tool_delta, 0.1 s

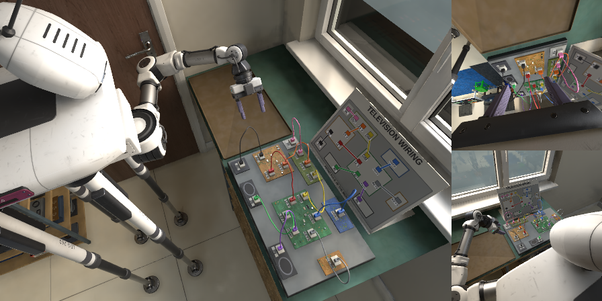R 16 806 692, 21 80 -56, 94 0 35, 70. Base. Camera 1006, -9 83 54, 99 11 0

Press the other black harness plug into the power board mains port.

done
